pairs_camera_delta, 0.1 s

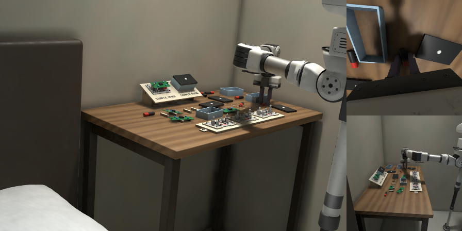R 404 -59 2083, -7 96 26, 88 18 -44, 21. Base. Camera 480, 9 -96 -27

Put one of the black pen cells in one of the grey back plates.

position x=+0 y=+0 z=+0 rotation rx=+0.0 ry=+0.3 rz=+0.1 grip=-21
